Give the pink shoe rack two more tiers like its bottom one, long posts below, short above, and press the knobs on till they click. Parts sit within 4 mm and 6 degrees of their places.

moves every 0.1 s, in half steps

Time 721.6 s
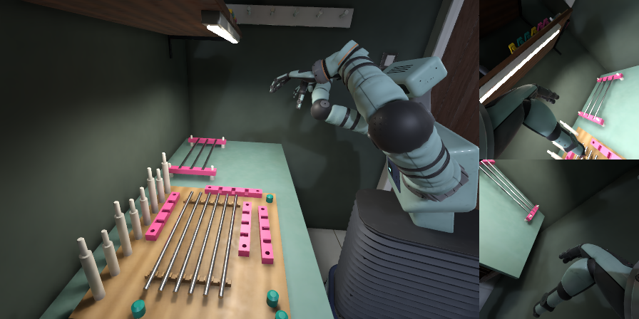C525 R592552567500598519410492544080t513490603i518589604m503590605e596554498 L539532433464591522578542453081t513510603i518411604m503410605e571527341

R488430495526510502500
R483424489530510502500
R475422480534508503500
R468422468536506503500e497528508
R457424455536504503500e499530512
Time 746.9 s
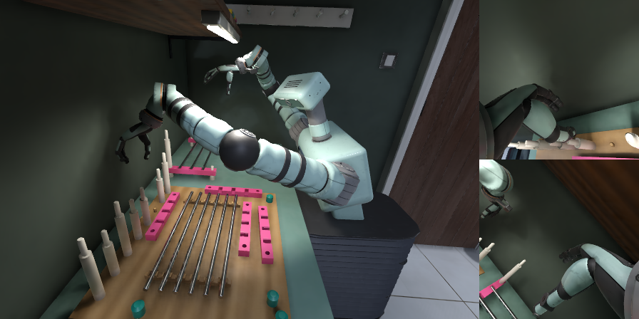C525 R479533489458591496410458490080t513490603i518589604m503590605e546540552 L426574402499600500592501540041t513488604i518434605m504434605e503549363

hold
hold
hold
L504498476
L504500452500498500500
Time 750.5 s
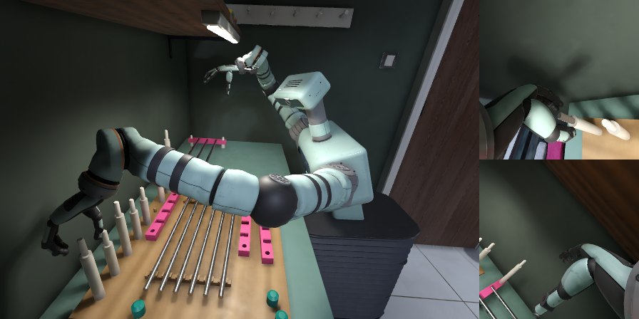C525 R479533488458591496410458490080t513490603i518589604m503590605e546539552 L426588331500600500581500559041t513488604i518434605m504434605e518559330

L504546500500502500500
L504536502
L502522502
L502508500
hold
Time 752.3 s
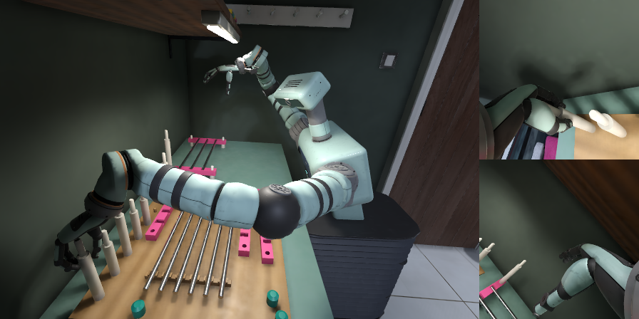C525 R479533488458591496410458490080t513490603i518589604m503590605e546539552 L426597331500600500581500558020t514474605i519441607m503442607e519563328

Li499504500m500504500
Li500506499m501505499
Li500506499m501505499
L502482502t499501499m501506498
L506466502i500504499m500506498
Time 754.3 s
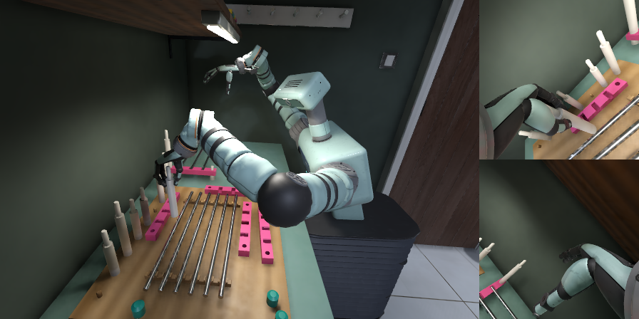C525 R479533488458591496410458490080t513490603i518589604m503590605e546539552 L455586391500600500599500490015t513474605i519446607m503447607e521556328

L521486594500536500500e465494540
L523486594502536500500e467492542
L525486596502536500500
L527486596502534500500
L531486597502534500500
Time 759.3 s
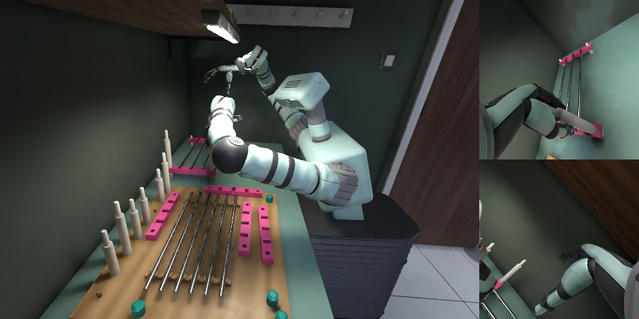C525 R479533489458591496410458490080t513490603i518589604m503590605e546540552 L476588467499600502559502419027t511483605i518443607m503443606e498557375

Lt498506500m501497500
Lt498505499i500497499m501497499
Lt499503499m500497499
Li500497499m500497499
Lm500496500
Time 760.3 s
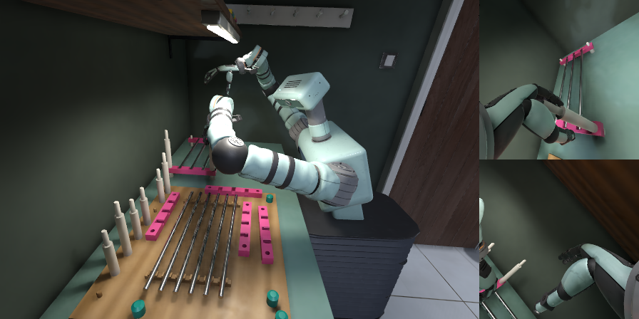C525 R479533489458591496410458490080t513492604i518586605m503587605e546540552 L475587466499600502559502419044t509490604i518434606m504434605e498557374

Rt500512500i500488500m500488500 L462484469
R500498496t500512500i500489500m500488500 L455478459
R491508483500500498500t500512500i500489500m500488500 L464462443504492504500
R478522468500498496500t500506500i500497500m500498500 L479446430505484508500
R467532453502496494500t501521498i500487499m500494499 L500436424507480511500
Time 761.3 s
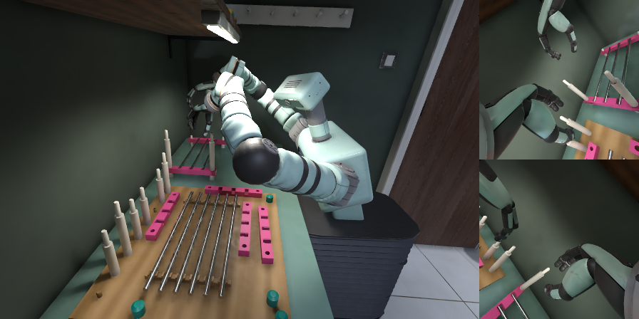C525 R461551466474597496405474483037t512515604i518565605m504566605e528540537 L469559431479597510580523445044t509489604i518433606m504433605e511547346

R445548432503492484500 L519434431509470513500
R445546432503492482500 L519434431509470515500
R445546432503494482500 L517434429509472515500
R445546432503494484500 L515434429507474513500
R445548432501492486500 L513438435507478511500
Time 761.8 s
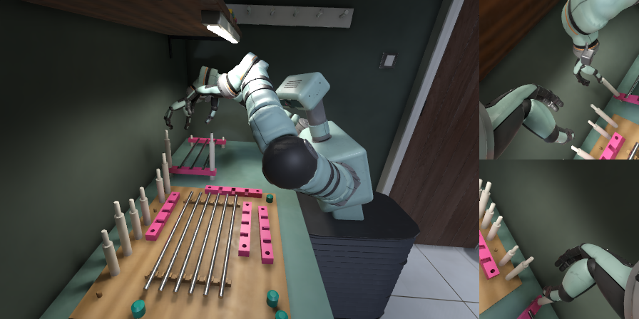C525 R445565447492600499403492476040t512513604i518565605m504566605e513545514 L473542411464592511588538470043t509489604i518433606m504433605e524542334

R447548436501494488500 L510444443505484508500
R456544449501496492500 L509454455502488506500
R467538459500496494500 L508466467502492504500
R480530476 L505480484
R491524489500500500500
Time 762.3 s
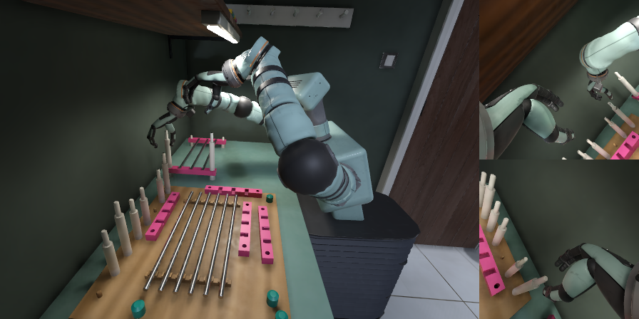C525 R436577435500600500404500473040t512513604i518565605m504566605e507553495 L474533401459591511588542478043t509489604i518433606m504433605e530541330

R496512498
hold
L504496502
hold
hold
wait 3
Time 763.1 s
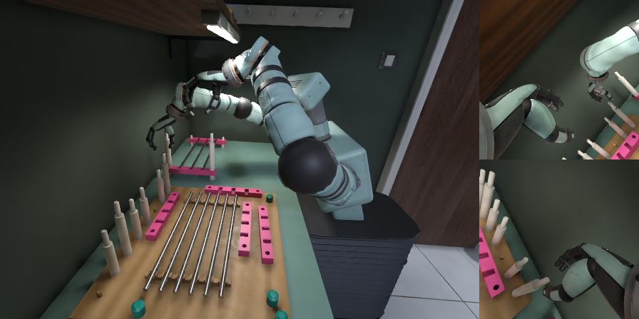C525 R435578435500600500404500473040t512513604i518565605m504566605e507554494 L474533402459591511588542478043t509489604i518433606m504433605e530541330

R504496504 L504496506
L503496508
hold
hold
hold
R506512502500498500500
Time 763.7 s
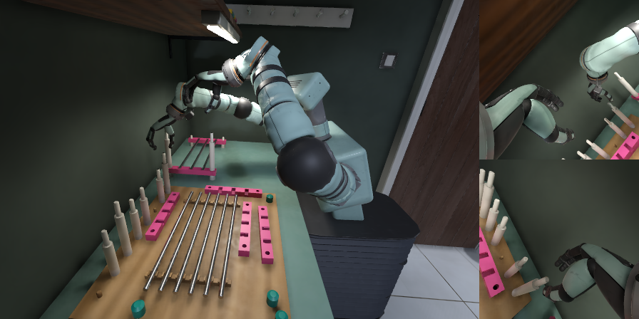C525 R435578435500600500404500473040t512513604i518565605m504566605e507554494 L474533402459591511588542478043t509489604i518433606m504433605e530540330

R506528504
R504544504
R502552502
R502554502e493524510
R504548502
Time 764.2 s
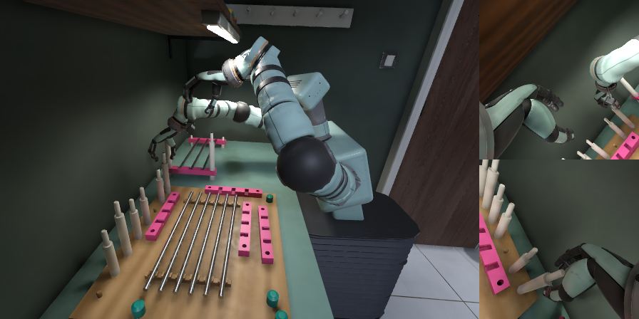C525 R435589435500600500404500472040t512513604i518565605m504566605e505559498 L474533402459591511588542478043t509489604i518433606m504433605e530540330

R504534502
R504520502
R504510502
hold
hold
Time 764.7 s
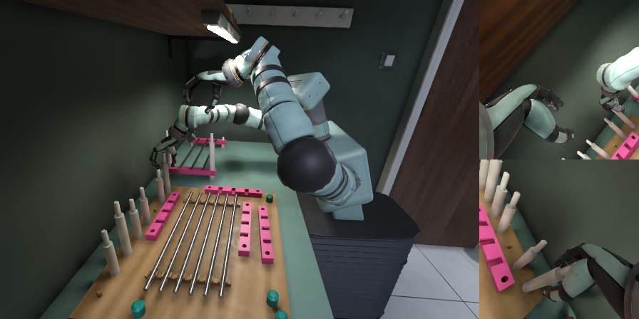C525 R435597435500600500404500472040t512513604i518565605m504566605e505562500 L474533402459591511588542478043t509489604i518433606m504433605e530540330

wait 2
Rt501506501i501497501m500497501
Rt501505501m499497501
Rt501506501
Rt501507500i500497501m499497501
Rt501508500m500497501
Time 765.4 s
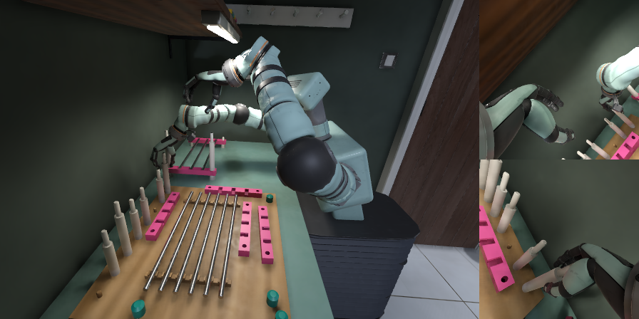C525 R435597435500600500404500472032t513518605i519563606m503563606e505562500 L474533402459591511588542478043t509489604i518433606m504433605e530540330

Rt501507500i500497501
Ri500497500m500497501
Ri500496500m500497501
Ri500495499m500496500
Rm500496500
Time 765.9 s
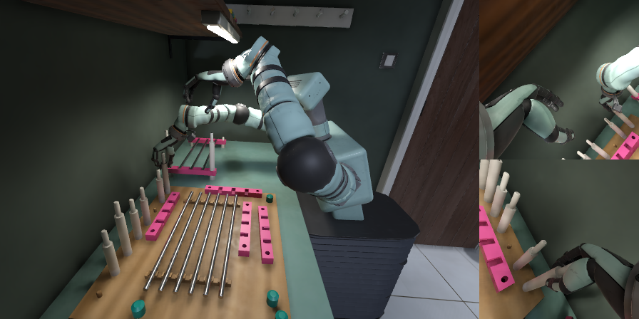C525 R435597435500600500404500472019t514526605i519558607m503558607e505562500 L474533402459591511588542478043t509489604i518433606m504433605e530540330

Ri500496499m500495499
Rt499500499i500497500m501495499
R504494502t499498500m501495499
R502480502m501495498
R504464504t499501499m500495498
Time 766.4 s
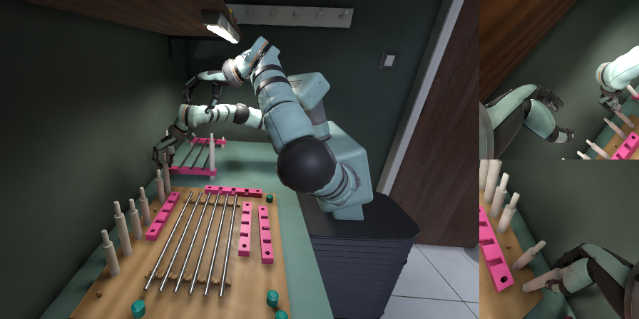C525 R435595435500600500404500472018t513523605i519554607m504552607e505561500 L474533402459591511588542478043t509489604i518433606m504433605e530540330

R513454517500502500500m500495498
R521448536500504500500t499505499
R533454563500508500500
R542466585500512500500
R543474597500516498500
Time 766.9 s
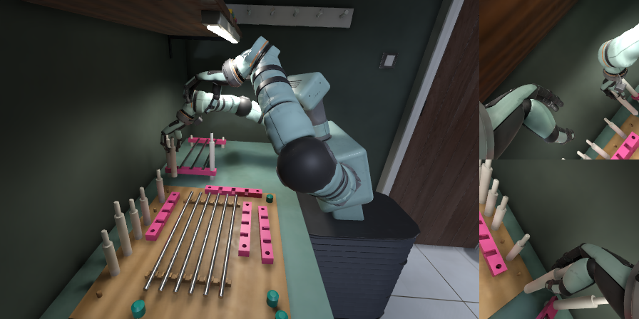C525 R442584448499600500402499478017t513523605i519554607m503551606e509555513 L474533402459591511588542478043t509489604i518433606m504433605e530540330

R539480601500516498500
R531486603500518498500
R524488606500520498500
R514492607502520498500e538496561
R506494607502520498500e534498551
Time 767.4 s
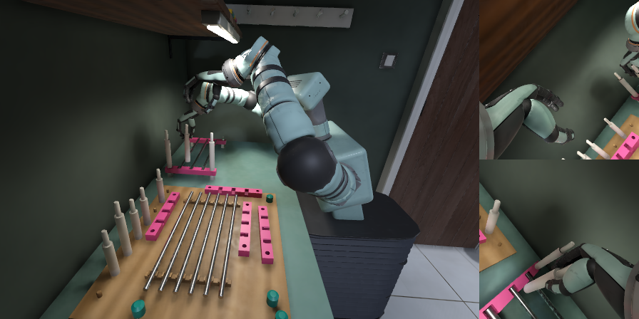C525 R448581477500600500400500495017t513523605i519554607m503551606e519552535 L474533403459591511588542478043t509489604i518433606m504433605e530540330

R496496608500522500500
R488498607500522500500
R482498605500522500500
R478498603502522500500
R478498603502522500500
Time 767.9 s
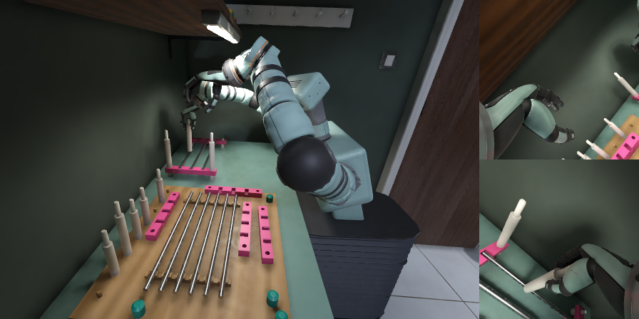C525 R444581506500600500401500516017t513523605i519554607m503551606e527554545 L474533403459591511588542478043t509489604i518433606m504433605e530540330

R478496603500522500500
R479494601500520500500
R480492603502520500500
R484490603502520500500
R488490603502518500500
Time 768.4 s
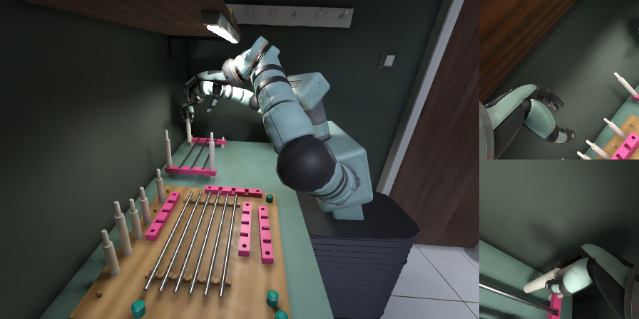C525 R437580535501600499406501535017t513523605i519554607m503551606e528557548 L474533403459591511588542478043t509489604i518433606m504433605e530540330

R490488604502516502500e492502493
R493488600502514502500e489498489
R498490588502512502500
R499496570502510500500
R500502548502506500500
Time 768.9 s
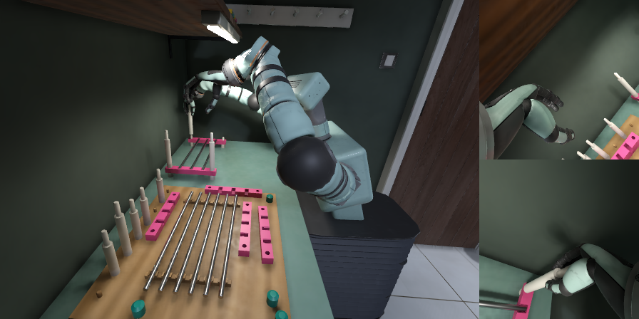C525 R435579561501600500412501547017t513523605i519554607m503551606e527557547 L474533403459591511588542478043t509489604i518433606m504433605e530540330

R502506528
R503502514500502502500
hold
R502496496502500500500
R502496496
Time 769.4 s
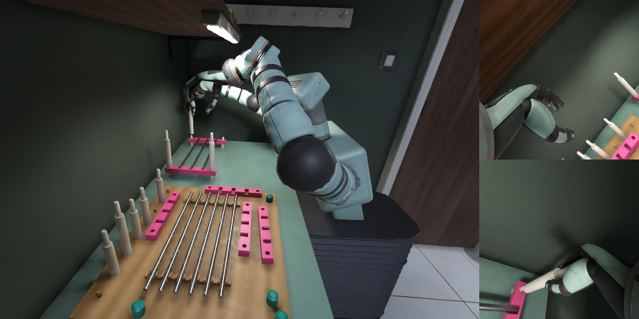C525 R435580565500600500412500548017t513523605i519554607m503551606e526558547 L474533403459591511588542478043t509489604i518433606m504433605e530540330

hold
hold
hold
hold
R504496496
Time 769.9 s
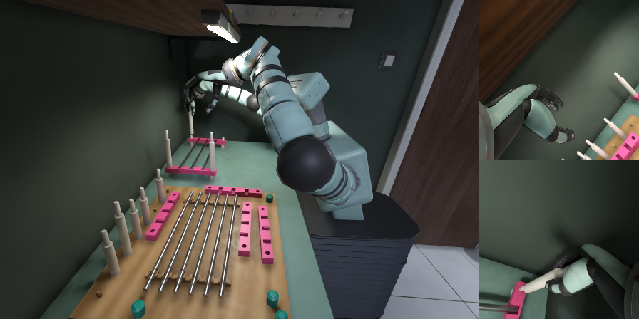C525 R435580565500600500412500548017t513523605i519554607m503551606e526558547 L474533403459591511588542478043t509489604i518433606m504433605e530540330

R504496494
hold
hold
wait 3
R502502498496500500500
R502506498494500500500
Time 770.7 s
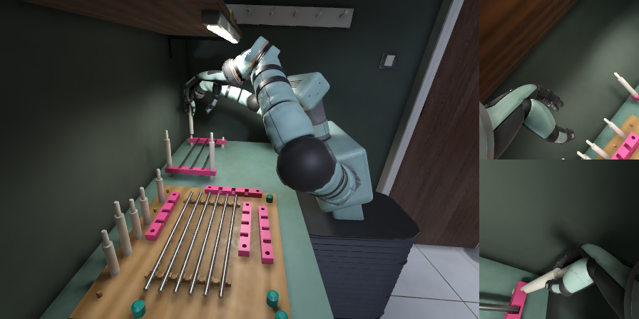C525 R435580565500600500412500548017t513523605i519554607m503551606e526558547 L474533403459591511588542478043t509489604i518433606m504433605e530540330

R502504498496500502500
R502502498498500502500
R502504498498500500500
R504506498
R504506498
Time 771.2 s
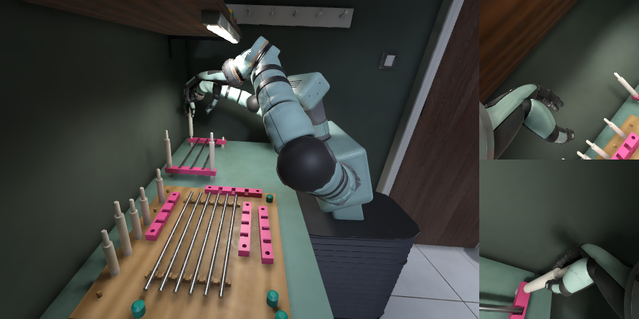C525 R434583565500600496412502548017t513523605i519554607m503551606e526559547 L474533403459591511588542478043t509489604i518433606m504433605e530540330

R504508498
R504512498
R504514498
R502510498
R502504498
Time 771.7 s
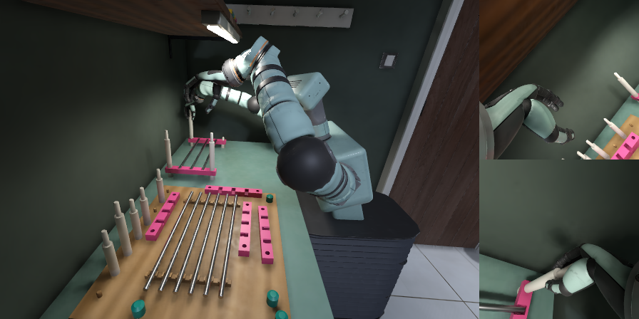C525 R434587565500600496412502548017t513523605i519554607m503551606e527561549 L474533403459591511588542478043t509489604i518433606m504433605e530540330

R504500498
R504498498
hold
hold
Rt498492500i499503500m500503500
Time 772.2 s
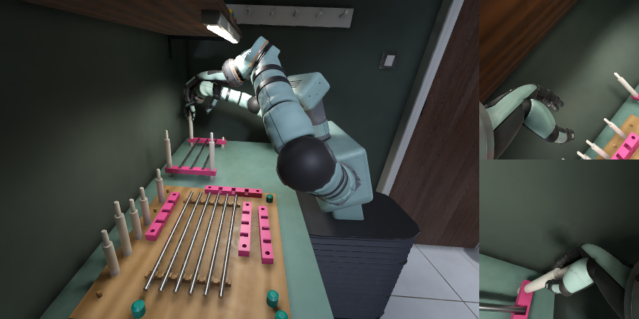C525 R434587565500600496412502548017t513523605i519554607m503551606e527561549 L474533403459591511588542478043t509489604i518433606m504433605e530540330

Rt498491501
Rt499491501m501503500
Rt499491500i499503500m501503500
Rt499494499m500503499
Ri500503500
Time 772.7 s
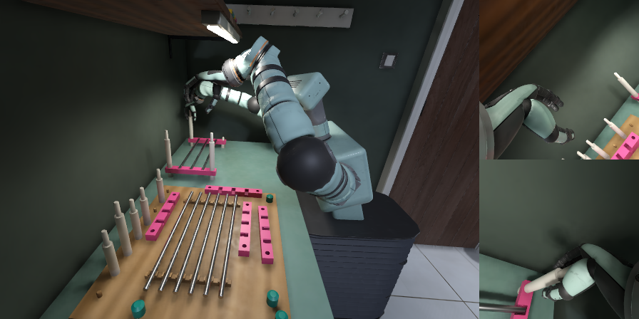C525 R434587565500600496412502548034t511511605i517558607m504556605e527561549 L474533403459591511588542478043t509489604i518433606m504433605e530540330

Rt499498499i500503500m500503499
Rm500503500
Rt499500499i500503499m500504500
Rm500504500
Rt500501500i500503500m500504500
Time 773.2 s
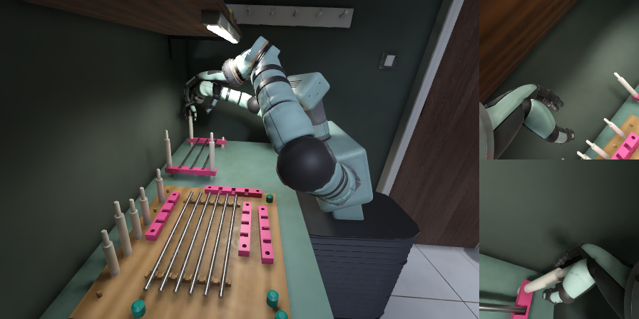C525 R434587565500600496412502548039t510510604i517562606m504561605e527561549 L474533403459591511588542478043t509489604i518433606m504433605e530540330

Ri500503499m500504500
R504494498t503503500i500503499m500504500
R504480498
R504462498
R502444496
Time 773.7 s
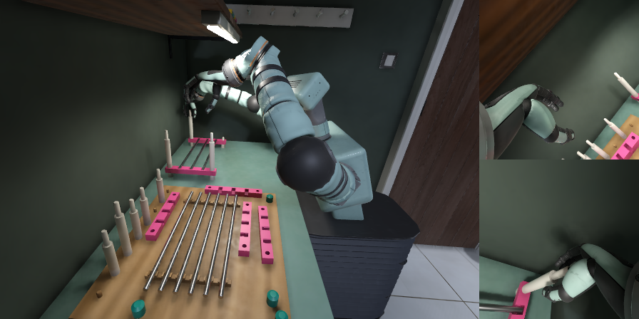C525 R434582565500600496412502548040t513512604i517565605m504565605e526560548 L474533403459591511588542478043t509489604i518433606m504433605e530540330

R505430492
R512424477
R519430455502496500500
R529456428502492500500
R537484408500492500500e536490529
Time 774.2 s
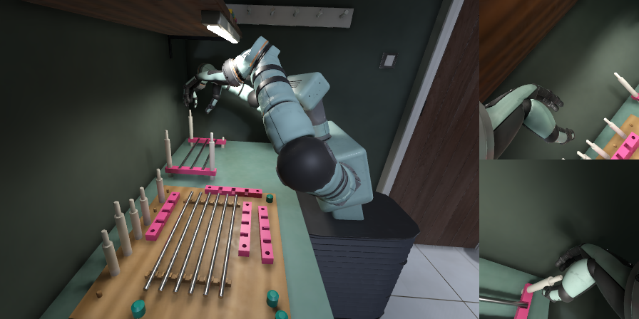C525 R439567553500600497411501545040t513513604i517565605m504565605e527553545 L474533403459591511588542478043t509489604i518433606m504433605e530540330

R541498401500490500500
R541500401500490500500
R537496406500492500500
R532492416500492498500
R527492434498494498500
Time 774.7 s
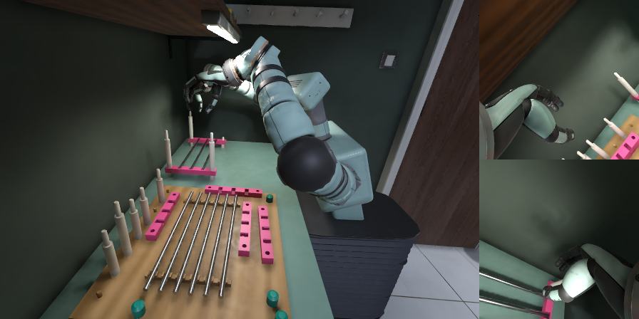C525 R448566528500600499407500538040t513513604i517565605m504565605e534550550 L474533403459591511588542478043t509489604i518433606m504433605e530540330

R522492451498496500500
R512494473
hold
hold
hold
hold
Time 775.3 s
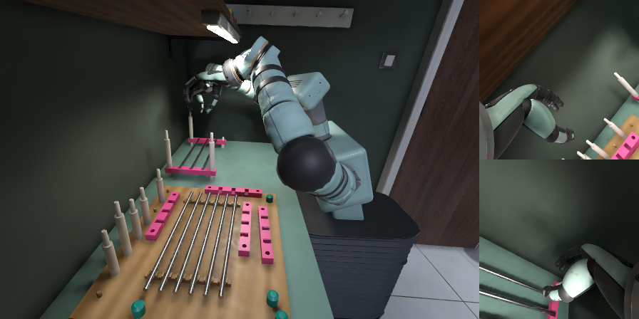C525 R450566523500600498407501536040t513513604i517565605m504565605e534549549 L474533403459591511588542478043t509489604i518433606m504433605e530540330

hold
R502498500
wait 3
B500501504
B499505514
B499510527
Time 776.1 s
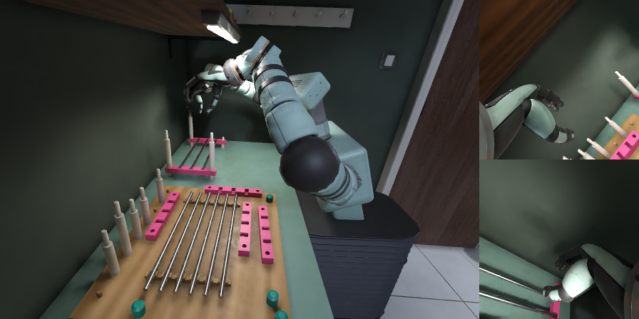C525 R449566522500600498407501536040t513513604i517565605m504565605e532549547 L475533402459591510588542479043t509489604i518433606m504433605e532540328

B498514541
B498518553
B497522562
B496524567
B496524570
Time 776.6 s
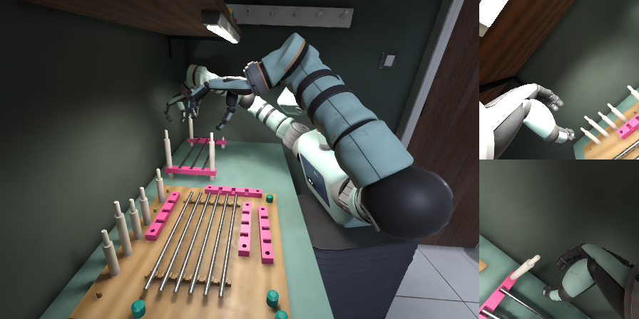C525 R436566473500600498401501514040t513513604i517565605m504565605e512549517 L487533361458591501591542498043t509489604i518433606m504433605e558540303

R506494500500500500500 B496524570
B496523567
B497521560
B498517551
B498513539
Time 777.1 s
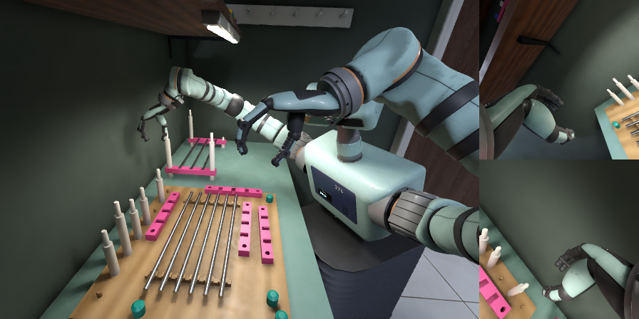C525 R434565417501600499400501490040t513513604i517565605m504565605e497549479 L511533321459591491588542520043t509489604i518433606m504433605e593540282

B499509525
B500504510
hold
hold
hold
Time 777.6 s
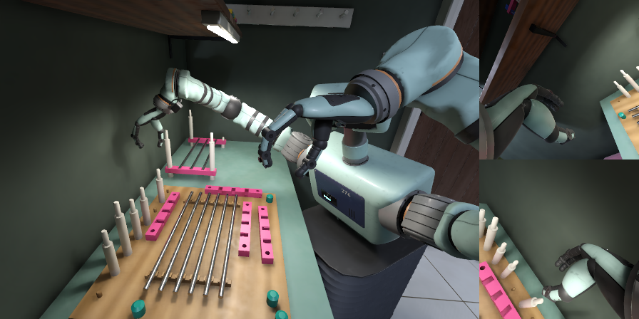C525 R435566408501600498401501486040t513513604i517565605m504565605e495549472 L516533315459591489587542524043t509489604i518433606m504433605e600540279

hold
hold
hold
hold
R499504480
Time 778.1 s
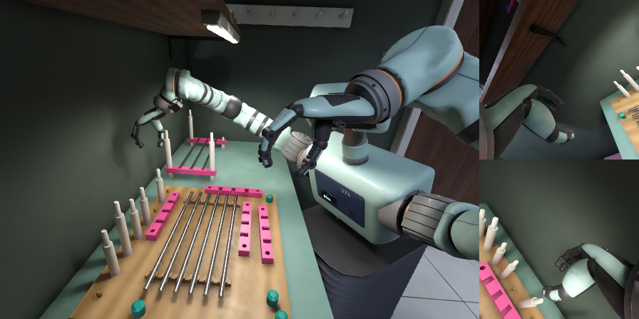C525 R435566408501600498401501486040t513513604i517565605m504565605e495549472 L516533315459591489587542524043t509489604i518433606m504433605e600540279

R495508454500498500500
R493512431500494500500
R492516417502492502500
R491516407502492502500
R489514401500492502500
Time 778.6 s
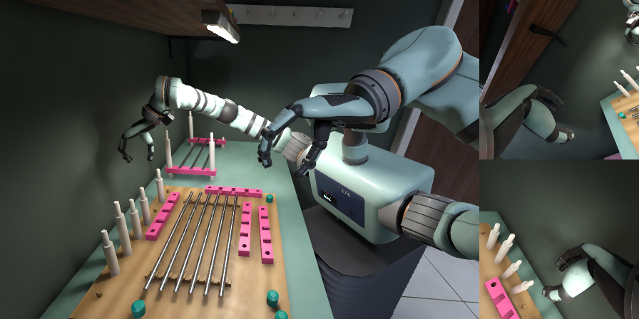C525 R433570388501600500402501481040t513513604i517565605m504565605e491550455 L516533315459591489587542524043t509489604i518433606m504433605e600540279

R490512397500490502500
R489512399500490502500
R490514413500492502500
R493518431500494504500
R497520458
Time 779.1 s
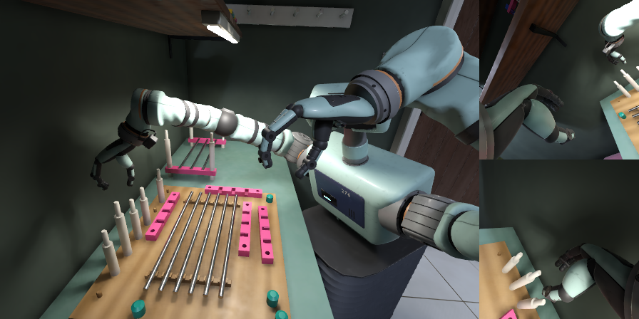C525 R429575363501600500404501473040t513513604i517565605m504565605e491553429 L516533315459591489587542524043t509489604i518433606m504433605e600540279

R499520480
R500512494
hold
hold
hold
hold
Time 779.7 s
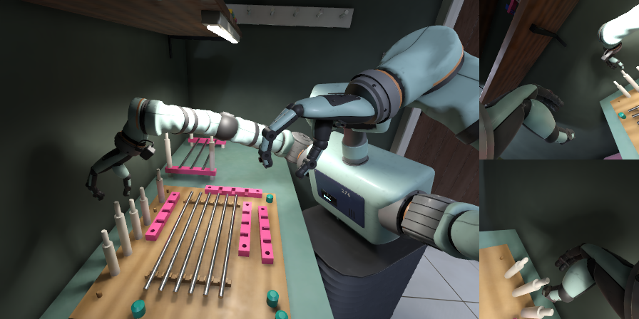C525 R429578360500600500404500473040t513513604i517565605m504565605e491555427 L516533315459591489587542524043t509489604i518433606m504433605e600540279

hold
hold
R504496506
hold
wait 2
R504512502500498500500
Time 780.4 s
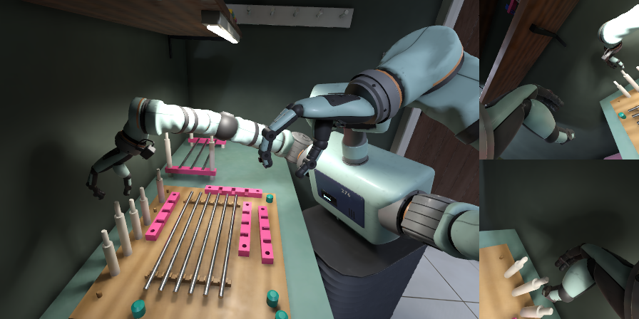C525 R429578360500600500404500473040t513513604i517565605m504565605e491555427 L516533315459591489587542524043t509489604i518433606m504433605e600540279

R504530502
R502544504
R502554504
R504552504e491522509
R504546502e494518506
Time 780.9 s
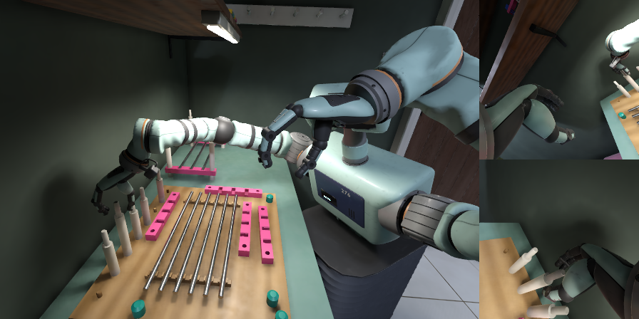C525 R429590360500600500404500472040t513513604i517565605m504565605e489560432 L516533315459591489587542524043t509489604i518433606m504433605e600540279

R504534502
R502524502
hold
R504500504
hold
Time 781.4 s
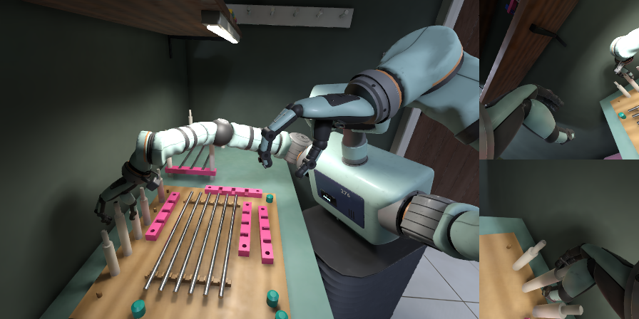C525 R429597360500600500404500472040t513513604i517565605m504565605e488562433 L516533315459591489587542524043t509489604i518433606m504433605e600540279

hold
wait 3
R502496500
hold
hold
hold
